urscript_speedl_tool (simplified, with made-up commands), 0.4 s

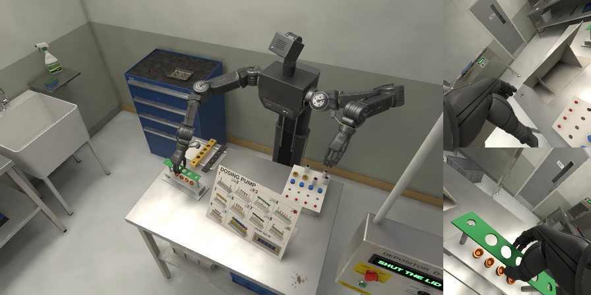R -277 1160 968, 1 100 -1, -58 0 -82, 35, tips 12 15 104, 20 62 105, 5 62 105, -8 36 47, -19 35 43. L 402 894 787, 0 100 0, 64 0 76, 81, tips 13 10 103, 18 -89 104, 3 -90 105, -11 -90 102, -24 -88 86. Base. Camera 2197, -4 72 69, 100 5 0

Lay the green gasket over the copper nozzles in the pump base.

right: speedl(in_tool([-0.001, 0.001, 0.009, 0.00, 0.00, 0.00]), a=5)
right: rq_move(191)
right: set_thumb([0.000, 0.000, 0.000])
right: set_index([0.000, 0.000, 0.000])
right: set_middle([0.000, 0.000, 0.000])
right: set_ring([0.000, 0.000, 0.000])
right: set_little([0.000, 0.000, 0.000])
left: speedl(in_tool([0.000, 0.000, 0.000, 0.00, 0.00, 0.00]), a=5)
left: rq_move(0)
left: set_thumb([0.000, 0.000, 0.000])
left: set_index([0.000, 0.000, 0.000])
left: set_middle([0.000, 0.000, 0.000])
left: set_ring([0.000, 0.000, 0.000])
left: set_little([0.000, 0.000, 0.000])
set_base([0.000, 0.000, 0.000])
